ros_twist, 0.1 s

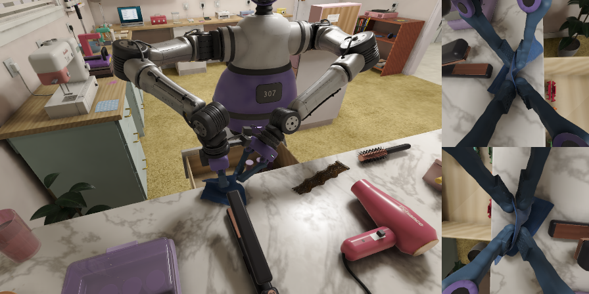R 536 -291 227, -1 12 -99, 99 -10 -3, 2. L 527 -238 224, 28 -72 -64, -94 -34 -2, 1. Camera 971 -383 694, -78 16 -61, 23 97 -3

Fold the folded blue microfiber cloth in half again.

right_twist: {linear: {x: 0.014, y: -0.010, z: -0.001}, angular: {x: -0.09, y: -0.11, z: 0.68}}
right_gripper: {position: 0.000}
left_twist: {linear: {x: -0.009, y: 0.009, z: 0.028}, angular: {x: 0.23, y: 0.06, z: -0.17}}
left_gripper: {position: 0.003}
